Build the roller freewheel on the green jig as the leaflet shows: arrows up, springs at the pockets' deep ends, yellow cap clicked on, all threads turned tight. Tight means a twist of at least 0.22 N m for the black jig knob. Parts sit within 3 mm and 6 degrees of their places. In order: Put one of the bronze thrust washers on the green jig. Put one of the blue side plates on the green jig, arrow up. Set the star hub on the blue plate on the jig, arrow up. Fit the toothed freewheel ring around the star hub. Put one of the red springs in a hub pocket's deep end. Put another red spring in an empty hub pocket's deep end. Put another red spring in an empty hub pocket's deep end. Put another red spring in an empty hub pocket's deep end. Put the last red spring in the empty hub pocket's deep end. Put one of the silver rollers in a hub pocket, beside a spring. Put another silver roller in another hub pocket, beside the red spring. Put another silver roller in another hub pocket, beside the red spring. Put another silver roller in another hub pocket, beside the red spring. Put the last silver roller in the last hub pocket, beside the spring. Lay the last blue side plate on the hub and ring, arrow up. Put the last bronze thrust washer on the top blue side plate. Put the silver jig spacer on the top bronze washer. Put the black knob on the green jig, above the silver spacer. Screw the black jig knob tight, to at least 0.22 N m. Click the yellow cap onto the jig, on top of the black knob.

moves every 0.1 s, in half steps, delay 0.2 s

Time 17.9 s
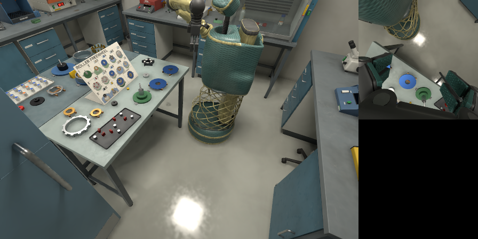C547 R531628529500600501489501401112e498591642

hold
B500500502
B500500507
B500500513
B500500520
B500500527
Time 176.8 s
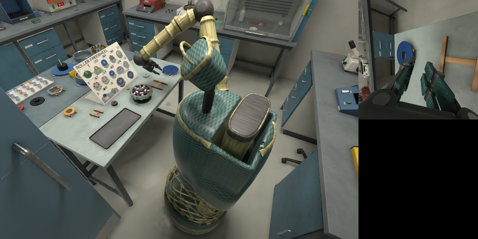C547 R467685554543569558452572450025e540574525

R505496509502496495500
hold
hold
R504504518500500500494
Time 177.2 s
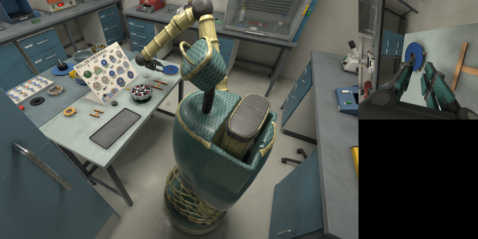C547 R471683559546563562462578449025e538571521

R512510538
R518524553e512518527
R519538557e508526533
R514554542e492530531
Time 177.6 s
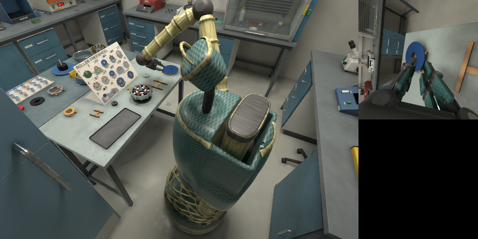C547 R472684563546563562462578449019e539572523

R507564523e478532527
R501554508e477526519
R501536502
R501516497
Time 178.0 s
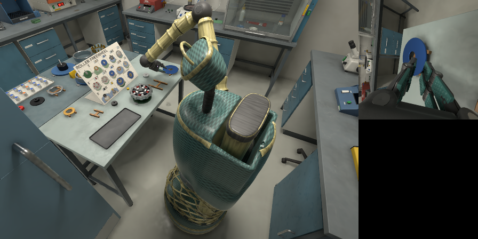C547 R475697573547563562463578449019e537580530

R501504497
hold
hold
hold
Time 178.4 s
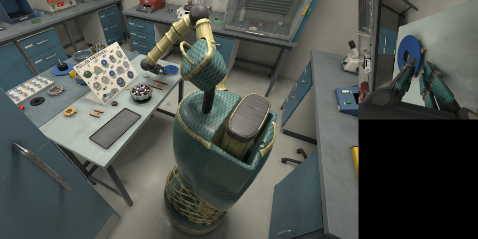C547 R475700573546563562463578449019e536581531

R507510506
R514520514
R518522519
R516514520e512510515
R513506517
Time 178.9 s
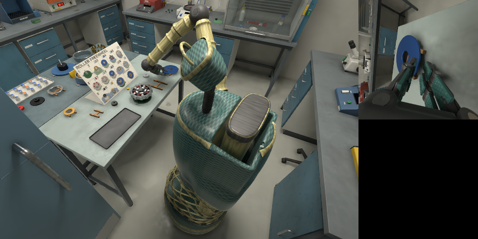C547 R477703574547563562463578449019e536582532

R512502515
R508500510
hold
hold
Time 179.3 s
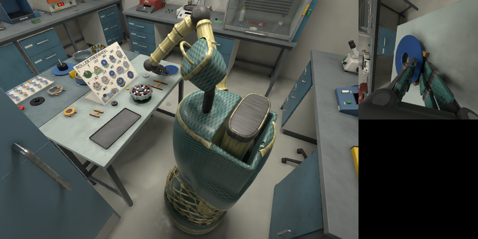C547 R480705578546563562462578449019e538583534

R500500500500500500481
hold
hold
hold
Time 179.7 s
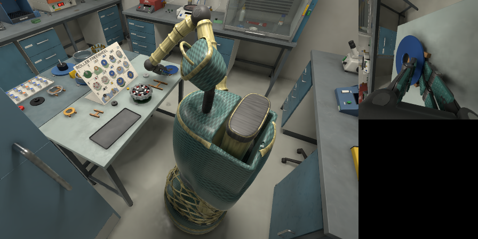C547 R480705579546563562462578449015e539583534

R499500498
hold
hold
R499490498504500499500
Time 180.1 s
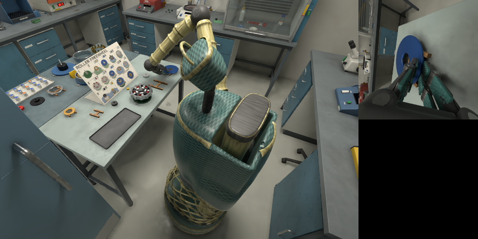C547 R480705579547562563463578450013e538583534

R497478497511500494500
R497464497518500487500e461484470
R497454497523502483500e454482464
R499444498520502486500e471476462
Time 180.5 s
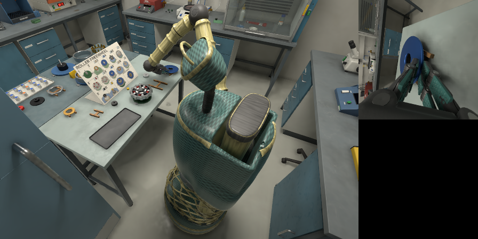C547 R480701579549556566467583455010e535581531

R499436498514500491500e495468465
R498430488507494495500e515464466
R491432476506488498500e519460461
R480436448509482496500e509458450
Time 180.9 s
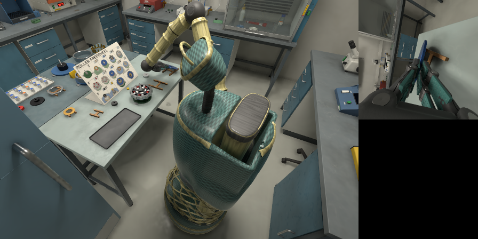C547 R480689578554542573475591466006e529576524

R470444421511478494500e494458438
R464456405511478494500e480462435
R461468402511478494500e470468437
R461478402511478494500e463474437
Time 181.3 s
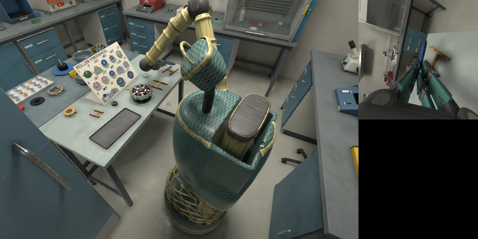C547 R475676565544537582482593468006e532567513

R461484397511478496500e460478434
R460486395511478496500e458482435
R460488395511478496500e456486433
R459492398511478496500e453488432
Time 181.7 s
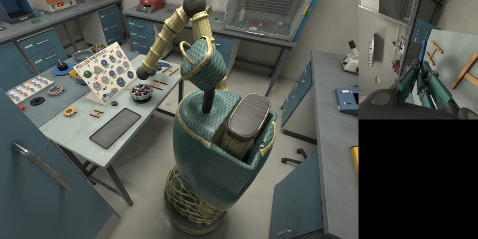C547 R466672544530529591491596473006e525561499

R459494398510478498500e452492430
R459496398510480498500e454494430
R460496395510480498500e453498426
R459498396513478499500e455500425
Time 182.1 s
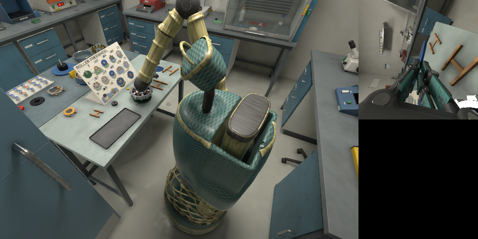C547 R456670518513520597497598480006e513558481

R459498396513478499500e456502425
R460500400511478500500e456504425
R462502405511480500500e460506428
R470506420509482501500e463510437
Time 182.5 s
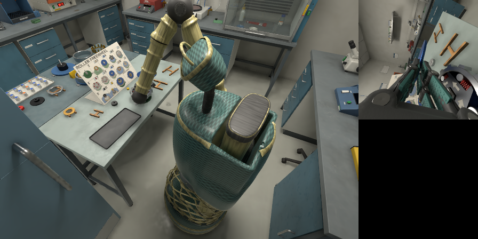C547 R449670499499513599500599487006e506558469

R474510437507484502500e468510450
R483516461505490502500e468514467
R493528481504494500500e464520479
R496548495e452532486
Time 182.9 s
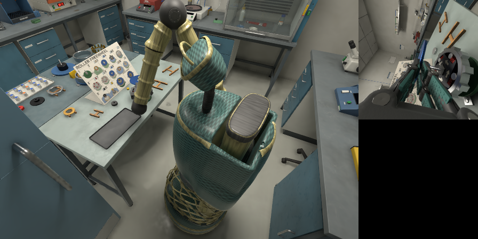C547 R443671483486508599501600493006e499559455

R499562498e440542495
R499554498e444542517
R500536500e461532521
R501518502
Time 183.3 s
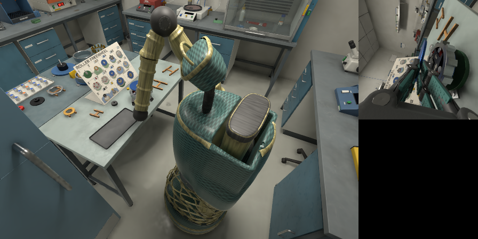C547 R442683481484506599501600494006e486568454

hold
hold
hold
hold
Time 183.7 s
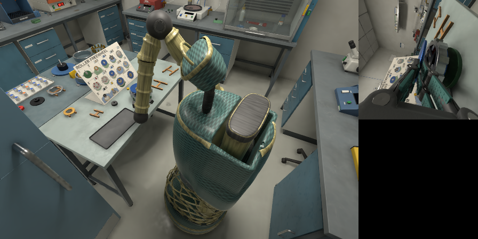C547 R442686481484506599501600494006e484570455

hold
R501508504
R501516508500500500500
R500518506496500500500
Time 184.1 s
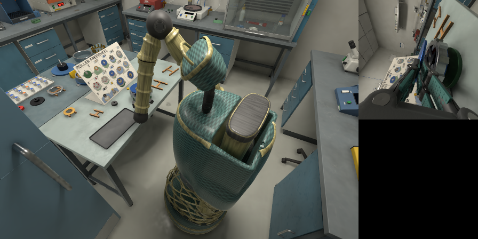C547 R442686481484506599501600494006e484570456

R500512500493500498500
R502506499496500500500
R500502500
hold
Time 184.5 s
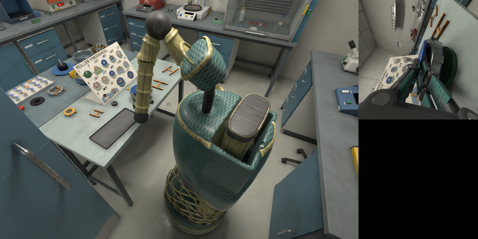C547 R442689482484510598502599490006e483571457

hold
hold
hold
R499494498496500500510
R500490496491500499500
